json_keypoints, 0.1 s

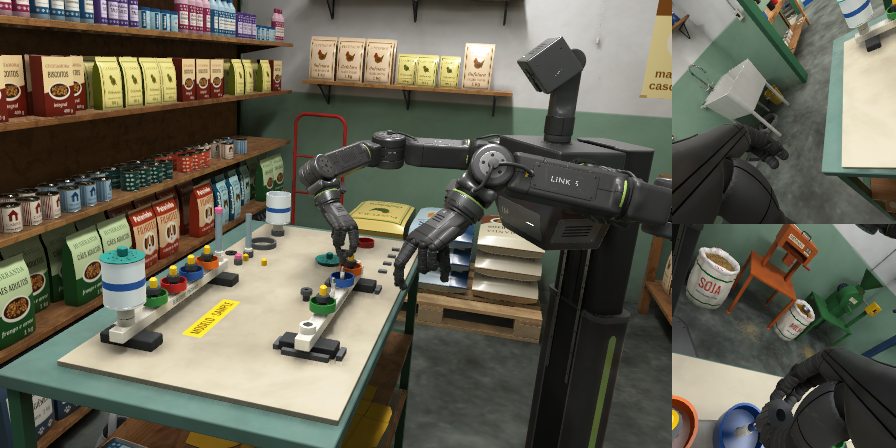R 541 -53 151, 0 0 -100, -48 88 0, 20, tips 13 21 104, 20 53 105, 6 55 105, -8 35 47, -18 35 43. L 529 410 264, 0 0 -100, -98 -21 0, 69, tips 13 2 105, 20 -80 105, 5 -80 105, -8 -33 55, -18 -33 50. Base. Camera 874 1227 598, -23 -93 -28, -97 22 5
{"right": {"points": [540.7, -52.9, 271.2, 550.6, -70.0, 151.1, 531.4, -35.0, 151.2], "thumb": [13.1, 21.4, 104.3], "index": [20.2, 53.2, 105.1], "middle": [5.5, 54.6, 105.2], "ring": [-8.3, 35.3, 46.8], "little": [-18.5, 35.3, 42.9]}, "left": {"points": [528.7, 410.8, 383.7, 485.3, 401.1, 263.6, 572.6, 419.6, 263.7], "thumb": [13.1, 1.8, 104.5], "index": [20.1, -80.1, 105.2], "middle": [5.1, -79.8, 105.3], "ring": [-8.0, -33.4, 55.5], "little": [-17.7, -32.6, 49.9]}, "base": [0.0, 0.0, 0.000]}

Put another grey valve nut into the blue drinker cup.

{"right": {"points": [539.4, -50.3, 268.5, 546.2, -60.5, 148.5, 532.9, -38.8, 148.5], "thumb": [14.4, 34.2, 100.6], "index": [19.2, 47.2, 103.2], "middle": [5.2, 48.0, 102.6], "ring": [-8.3, 34.9, 46.9], "little": [-18.0, 34.5, 43.6]}, "left": {"points": [528.6, 410.2, 384.4, 485.5, 400.7, 264.2, 572.6, 419.0, 264.5], "thumb": [13.1, 1.1, 104.5], "index": [20.0, -79.6, 105.1], "ring": [-8.1, -34.1, 54.8], "little": [-17.5, -32.6, 50.0]}, "base": [0.1, -0.1, 0.000]}
